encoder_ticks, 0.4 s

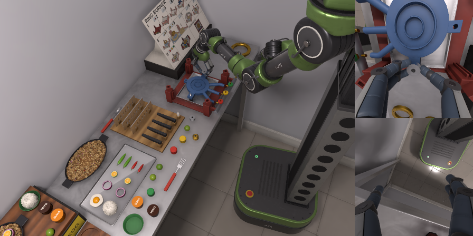R joints -3 -40 115 -42 -67 -92, 215 -282 867, 1 0 -100, -35 94 -1, 126, tips 0 -74 145, 12 73 147, -12 73 146. L joints -44 26 63 -15 -62 -150, 503 -166 934, -15 5 -99, 94 -30 -16, 17, tips 0 19 145, 12 -14 146, -12 -15 146. Torso joints 786. Base. Camera 212 880 2011, 25 -54 -80, -95 -30 -9
2012,1590,3355,1569,1290,998,126,0,-74,145,12,73,147,-12,73,146,1546,2346,2766,1872,1343,347,17,0,19,145,12,-14,146,-12,-15,146,786,0,0,2048

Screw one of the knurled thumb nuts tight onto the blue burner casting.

2012,1590,3355,1569,1290,998,126,0,-74,145,12,74,147,-12,74,146,1556,2339,2779,1955,1374,178,2,0,4,139,12,-3,141,-12,-4,142,786,0,0,2048
